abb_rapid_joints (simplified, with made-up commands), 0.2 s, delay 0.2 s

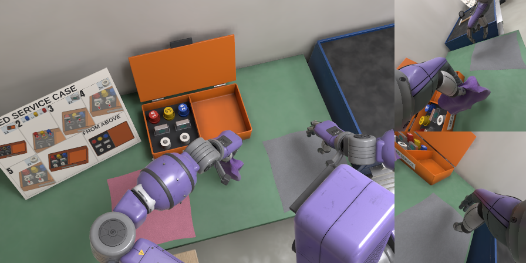R joints 113 79 -117 138 37 -60 75, 394 -251 107, 2 0 -100, 100 2 2, 44, tips 15 29 124, 21 88 125, 4 88 125, -10 40 66. L joints 118 43 -109 114 87 -39 9, 446 30 162, 1 -2 -100, -45 89 -2, 0, tips 14 -36 125, 18 -52 126, 5 -51 127, -12 -48 122. Torso joints 492. Base. Camera 69 255 1300, 39 -13 -91, -38 -93 -3
T_ROB_R: MoveAbsJ [113.5,79.5,-116.6,138.2,36.8,-59.7,74.5], v10, fine, tool0;
T_ROB_R: g_MoveTo 44.1;
T_ROB_R: Set_thumb [15.4,28.9,124.3];
T_ROB_R: Set_index [20.7,87.7,125.4];
T_ROB_R: Set_middle [4.2,88.3,125.5];
T_ROB_R: Set_ring [-9.9,40.2,65.8];
T_ROB_L: MoveAbsJ [118.5,43.0,-108.8,113.9,86.9,-38.6,9.2], v10, fine, tool0;
T_ROB_L: g_MoveTo 0.0;
T_ROB_L: Set_thumb [14.0,-36.3,125.5];
T_ROB_L: Set_index [17.9,-51.5,125.7];
T_ROB_L: Set_middle [5.1,-51.1,126.6];
T_ROB_L: Set_ring [-12.5,-47.7,121.8];
Set_torso [492.5];
Set_base [0.0,0.0,0.0];

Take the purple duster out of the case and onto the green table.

T_ROB_R: MoveAbsJ [113.2,79.3,-116.7,138.0,36.6,-59.6,74.7], v10, fine, tool0;
T_ROB_R: g_MoveTo 44.0;
T_ROB_R: Set_thumb [15.5,29.0,124.3];
T_ROB_R: Set_index [20.7,87.4,125.1];
T_ROB_R: Set_middle [4.3,87.8,124.8];
T_ROB_R: Set_ring [-9.8,40.2,65.7];
T_ROB_L: MoveAbsJ [114.3,44.9,-106.4,112.4,100.8,-40.2,-17.3], v100, fine, tool0;
T_ROB_L: Set_thumb [17.7,-63.2,114.5];
T_ROB_L: Set_index [20.0,-37.3,120.1];
T_ROB_L: Set_middle [5.0,-41.6,121.7];
T_ROB_L: Set_ring [-12.2,-47.4,121.1];
Set_torso [493.5];
Set_base [0.1,-0.2,0.0];
